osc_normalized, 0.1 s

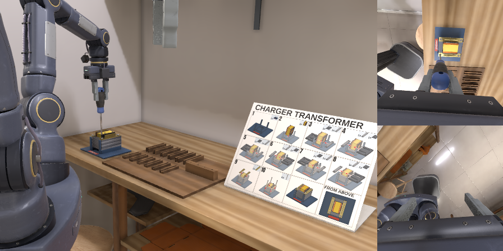R 346 -279 481, 0 0 -100, 0 -100 0, 110. L 222 561 238, 2 -3 -100, 83 56 1, 31. Base. Camera 260 -889 493, 20 95 -25, 98 -20 3

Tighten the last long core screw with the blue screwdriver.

[0.000, 0.000, 0.000, 0.000, 0.000, 0.000, -1.00, -0.003, -0.002, 0.000, 0.000, -0.001, -0.339, 0.60, 0.000, 0.000, 0.000]
